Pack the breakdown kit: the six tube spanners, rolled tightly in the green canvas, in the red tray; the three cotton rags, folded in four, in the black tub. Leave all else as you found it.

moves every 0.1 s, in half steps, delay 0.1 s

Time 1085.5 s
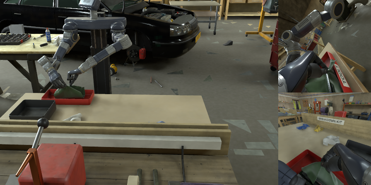C525 R365704703558582506522491403000t514541625i519554626m504551625r487547622l472549610e320696796 L369713730470592475595526482000t509457625i517450625m506455563r490457556l478458551e473641765

hold
hold
L500498503
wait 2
R500496506500498500500 L502496504
R500494511501498499500 L502496507499500501500
R501494514503496497500 L502494510497500506500
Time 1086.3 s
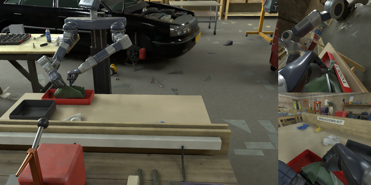C525 R365704704558581507523492403000t514541625i519554626m504551625r487547622l472549610e320696796 L368713731470592475595526482000t509457625i517450625m506455563r490457556l478458551e473641765

R501494517504496496500 L503492511499500507500
R501492517506496497500 L503492508499500507500
R502492518506494497500 L502494507499500507500
R501492517504494496500 L502494507499500507500
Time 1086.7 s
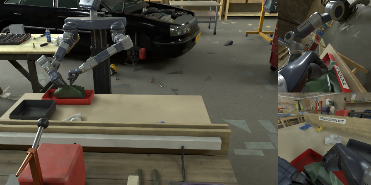C525 R365703707559580511526494404000t514541625i519554626m504551625r487547622l472549610e320696797 L369712732465590474593531482000t509457625i517450625m506455563r490457556l478458551e477644766

R501494517504496496500 L503494506498500509500
R502494518507496495500 L502494504496500510500
R502494518507494495500 L503496503498498509500
R501494517504496496500 L503496500496498507500
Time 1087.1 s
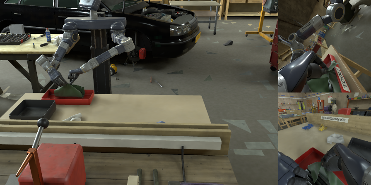C525 R365702710562577517529498404000t514541625i519554626m504551625r487547622l472549610e319697797 L369712732460587472591536482000t509457625i517450625m506455563r490457556l478458551e480649767

R502494515504496496500 L501496501496498507500
R502494513506496497500
R500494508 L501496501499500504500
hold
